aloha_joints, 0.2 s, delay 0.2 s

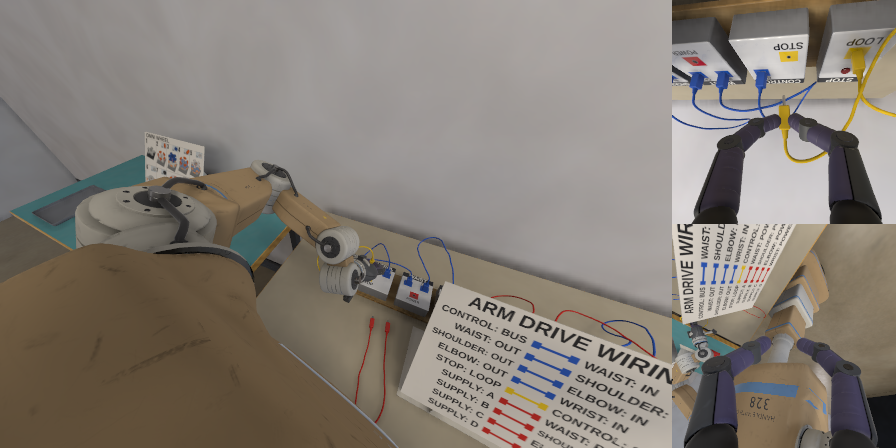R joints 143 47 -125 100 -84 58 -99, 316 -299 1280, -20 36 -91, -57 -80 -19, 28, tips 0 -23 146, 0 22 146. L joints 60 47 -99 121 -51 -83 73, 410 306 975, 73 22 -65, -34 94 -7, 6, tips 0 12 144, 0 -10 144. Torso joints 653. Base. Head 50 44. Camera 69 62 1527, 46 56 -69, 77 -64 0
[1.042, 0.815, -1.736, 2.106, -0.896, -1.446, 1.267, 0.05, 0.000, 0.012, 0.144, 0.000, -0.010, 0.144, 2.501, 0.820, -2.178, 1.742, -1.463, 1.006, -1.729, 0.23, 0.000, -0.023, 0.146, 0.000, 0.022, 0.146, 0.653, 0.000, 0.000, 0.000, 0.874, 0.759]

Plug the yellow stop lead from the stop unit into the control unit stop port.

[0.970, 0.682, -1.779, 1.937, -0.868, -1.611, 1.326, 0.00, 0.000, -0.017, 0.126, 0.000, 0.030, 0.115, 2.502, 0.818, -2.179, 1.739, -1.465, 1.009, -1.732, 0.22, 0.000, -0.023, 0.146, 0.000, 0.022, 0.146, 0.652, 0.000, 0.000, 0.000, 0.871, 0.760]
